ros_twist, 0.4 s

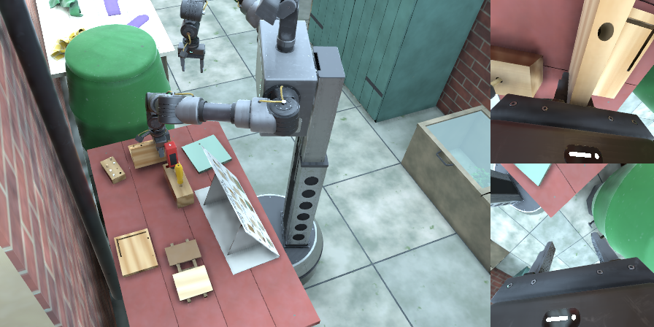R 401 -300 283, 0 0 -100, 99 -11 0, 70. L 535 5 69, 0 0 -100, 34 -94 0, 15. Base. Camera 269 1379 1576, -5 -66 -75, -100 3 4

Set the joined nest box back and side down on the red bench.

right_twist: {linear: {x: 0.000, y: 0.000, z: 0.000}, angular: {x: 0.00, y: 0.00, z: 0.00}}
right_gripper: {position: 0.070}
left_twist: {linear: {x: -0.001, y: 0.001, z: -0.035}, angular: {x: 0.00, y: 0.00, z: 0.00}}
left_gripper: {position: 0.000}
cmd_vel: {linear: {x: 0.000, y: 0.000}, angular: {z: 0.000}}
